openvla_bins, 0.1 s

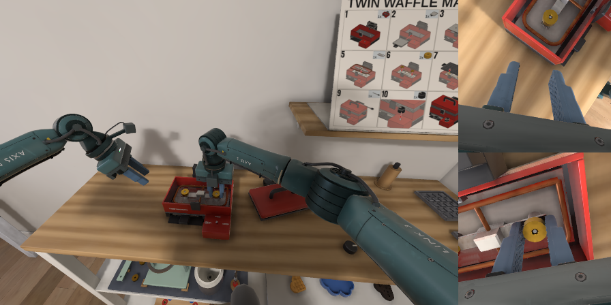R -43 139 590, 0 81 59, 99 8 -11, 25. L -262 72 529, 47 62 64, 32 55 -77, 36. Base. Head 4 36. Camera 523, 0 -81 -58

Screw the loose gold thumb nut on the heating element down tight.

127 128 128 129 164 154 54 128 128 128 128 128 128 83 128 128 128 128 128
